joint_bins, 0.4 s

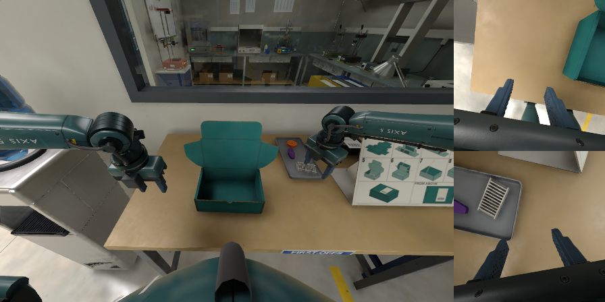R joints 104 51 -116 94 -91 75 -74, 509 -314 121, 9 -12 -99, -89 -45 -3, 69. L joints 121 57 -123 129 -90 72 -111, 375 223 163, 14 1 -99, 0 -100 -1, 50. Torso joints 447. Base. Head 2 40. Camera 114 3 525, 77 2 -64, 3 -100 0

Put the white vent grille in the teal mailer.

103 81 140 12 160 143 163 161 128 128 128 128 128 128 128 116 128 128 128 128 128 128
